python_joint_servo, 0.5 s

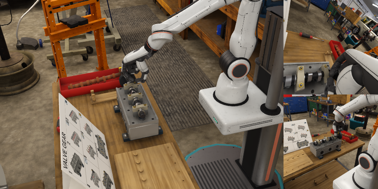R joints 5 -13 131 -46 42 48, 513 -98 155, 0 1 -100, 77 -64 -1, 0, tips 25 55 155, 27 79 158, 9 64 89, -14 60 80, -31 59 72. Torso joints 472. Base. Camera 758 1172 958, -17 -81 -56, -97 24 -5
arm.servo_j([0.091, -0.228, 2.289, -0.805, 0.724, 0.846])
arm.gripper.move(0.000)
arm.move_thumb(0.025, 0.055, 0.155)
arm.move_index(0.027, 0.079, 0.158)
arm.move_middle(0.009, 0.064, 0.089)
arm.move_ring(-0.014, 0.060, 0.080)
arm.move_little(-0.031, 0.059, 0.072)
torso.move(0.472)
base.move(0.000, 0.000, 0.000)

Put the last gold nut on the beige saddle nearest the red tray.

arm.servo_j([-0.084, 0.005, 2.061, -1.101, 1.403, 1.491])
arm.move_thumb(0.026, 0.062, 0.151)
arm.move_index(0.028, 0.070, 0.153)
arm.move_ring(-0.014, 0.061, 0.079)
